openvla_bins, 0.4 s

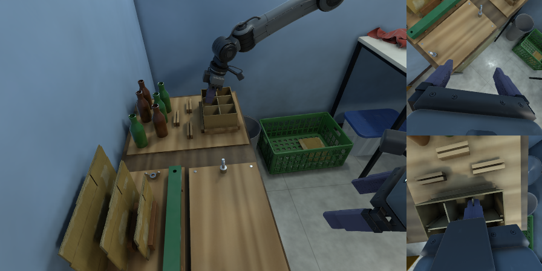R 23 -146 925, -24 72 65, -7 -68 73, 2. L 258 117 405, -33 35 88, 77 -44 47, 94. Base. Camera 593, -7 -73 -68

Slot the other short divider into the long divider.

128 128 128 128 128 128 51 128 128 128 128 128 128 255 128 128 128
